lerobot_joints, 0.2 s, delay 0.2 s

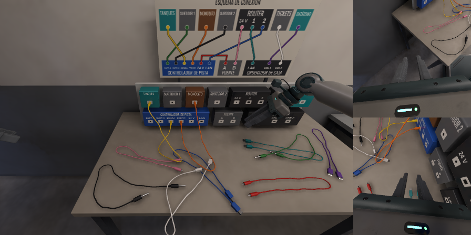R joints 85 60 -80 87 111 -70 -44, 683 -336 164, 21 53 -82, 93 -38 0, 30. L joints 118 96 -99 107 106 -76 -23, 503 555 245, 47 -33 -82, -57 -82 0, 30. Torso joints 647. Base. Head 0 36. Camera 140 0 588, 81 0 -59, 0 -100 0
{"right_j1.pos": 85.0, "right_j2.pos": 59.9, "right_j3.pos": -80.1, "right_j4.pos": 87.0, "right_j5.pos": 111.0, "right_j6.pos": -69.6, "right_j7.pos": -44.4, "right_grip.pos": 23, "left_j1.pos": 117.7, "left_j2.pos": 96.2, "left_j3.pos": -99.3, "left_j4.pos": 106.7, "left_j5.pos": 106.2, "left_j6.pos": -75.9, "left_j7.pos": -22.8, "left_grip.pos": 23, "t1.pos": 646.6, "forward.pos": 0.0, "left.pos": 0.0, "turn_left.pos": 0.0, "pan.pos": -0.1, "tilt.pos": 36.0}

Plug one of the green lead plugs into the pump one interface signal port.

{"right_j1.pos": 78.1, "right_j2.pos": 60.1, "right_j3.pos": -77.3, "right_j4.pos": 70.8, "right_j5.pos": 118.8, "right_j6.pos": -88.4, "right_j7.pos": -87.7, "right_grip.pos": 23, "left_j1.pos": 117.7, "left_j2.pos": 96.2, "left_j3.pos": -99.4, "left_j4.pos": 106.8, "left_j5.pos": 106.2, "left_j6.pos": -75.9, "left_j7.pos": -22.8, "left_grip.pos": 23, "t1.pos": 646.6, "forward.pos": -0.1, "left.pos": -0.1, "turn_left.pos": 0.0, "pan.pos": -0.2, "tilt.pos": 36.0}
